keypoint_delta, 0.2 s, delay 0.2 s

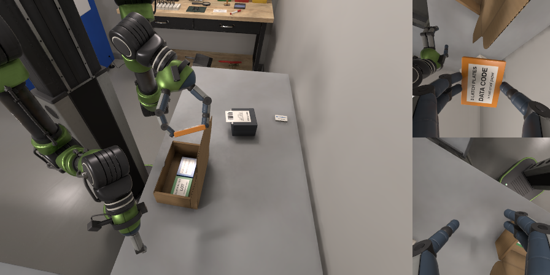R -187 604 187, 0 100 0, -42 0 91, 79, tips 0 -48 145, 12 48 147, -12 47 147. L -44 357 349, 24 71 -66, 96 -7 26, 64, tips 0 41 145, 12 -40 147, -12 -41 146. Base. Camera 753, 0 75 66, 100 0 0

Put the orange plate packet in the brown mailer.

R500500500502500496498500505t500499500i500500500m500500500 L467574500460540529484543568t500482497i500515498m500517498 B500500500
